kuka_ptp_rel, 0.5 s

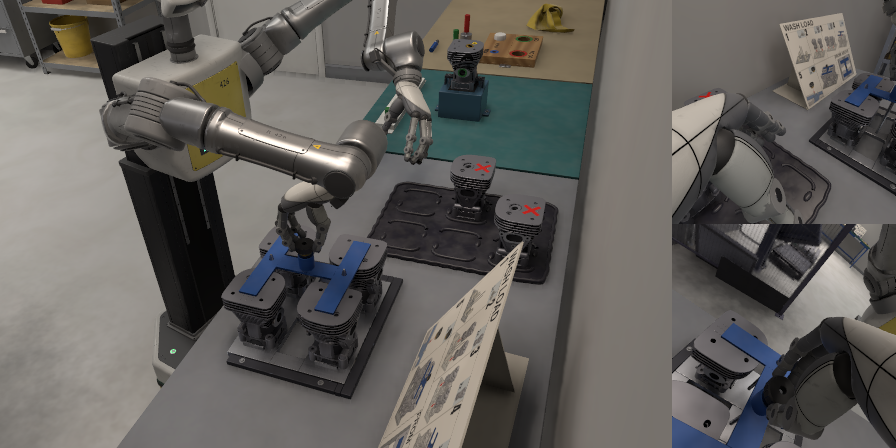R joints 112 50 -124 58 -45 115 3, 620 -293 196, 0 -1 -100, -98 -21 0, 27, tips 15 31 134, 26 74 135, 7 74 135, -11 70 132. L joints 117 72 -114 126 89 -16 73, 593 81 204, -20 -54 -82, -94 35 -1, 104, tips 9 10 133, 24 -110 136, 6 -112 136, -11 -112 132. Torso joints 625. Base. Camera 1187 -965 885, -48 65 -59, 83 55 -6

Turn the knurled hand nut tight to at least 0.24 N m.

R: PTP_REL {A1 -2.19, A2 1.96, A3 0.43, A4 -1.55, A5 8.65, A6 -2.18, A7 15.86}
R: GRIP(29.5)
R: SET_thumb({thumb_x -2.2, thumb_y -30.4, thumb_z 10.2})
R: SET_index({index_x 2.8, index_y 17.2, index_z 4.9})
R: SET_middle({middle_x -0.1, middle_y 8.7, middle_z 2.8})
R: SET_ring({ring_x 0.0, ring_y 1.0, ring_z 0.0})
L: PTP_REL {A1 -0.17, A2 -0.10, A3 0.03, A4 -0.31, A5 0.72, A6 0.09, A7 -0.76}
